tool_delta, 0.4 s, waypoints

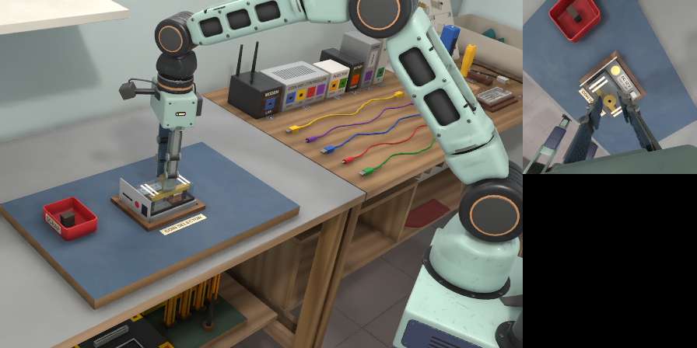R -84 651 1068, 0 100 1, -39 -1 92, 36. Camera 757, 8 50 86, 99 -15 0

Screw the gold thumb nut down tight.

R499499498500501398500
